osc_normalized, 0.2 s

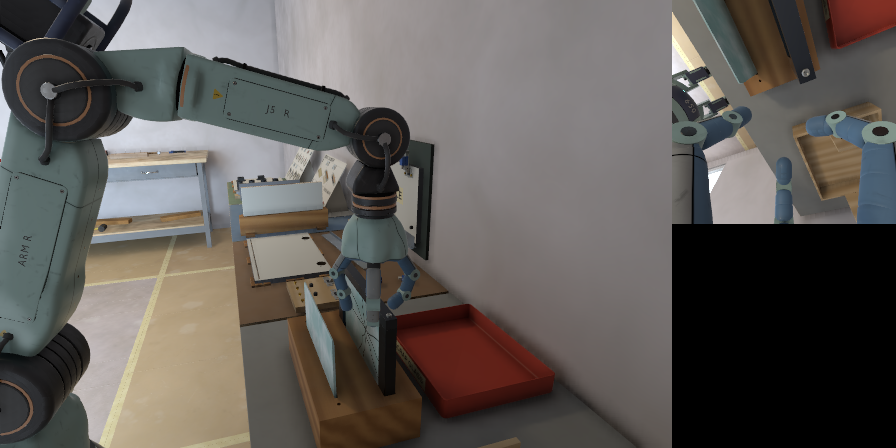R 432 -58 1075, 0 -1 -100, 61 -79 0, 59, tips 0 -46 147, 29 16 135, -29 16 135. Base. Camera 239 -539 1374, 26 92 -30, 96 -28 -2

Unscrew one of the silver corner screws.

[0.053, 0.056, -0.005, -0.001, 0.000, -0.627, 0.45, 0.000, 0.048, -0.054, -0.033, -0.018, -0.004, 0.036, -0.018, -0.004, 0.000, 0.000, 0.000]
